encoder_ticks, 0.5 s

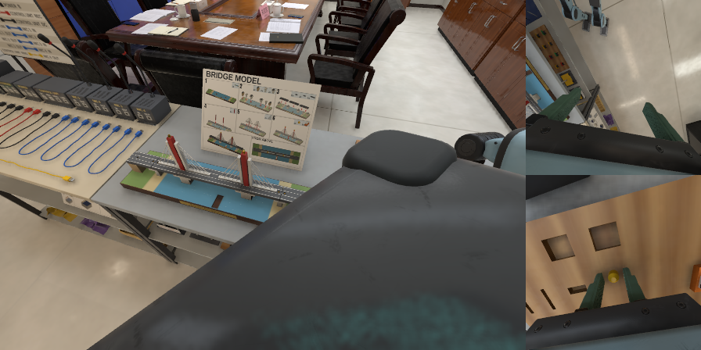R joints 107 123 -122 91 89 -58 -64, 87 -705 832, 0 0 -100, -54 84 0, 34. L joints 127 65 -81 121 -68 109 -119, 358 303 1181, 0 0 -100, 0 100 0, 110. Torso joints 477. Base. Head -38 51. Camera 124 -47 1392, 50 -39 -78, -61 -79 0
3264,3442,663,3088,3064,1383,1323,34,3491,2784,1130,3423,1278,3284,691,110,477,0,0,2048,1617,2629

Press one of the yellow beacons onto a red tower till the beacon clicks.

3262,3441,663,3090,3059,1385,1333,0,3491,2783,1130,3423,1278,3284,692,110,477,0,0,2048,1617,2629
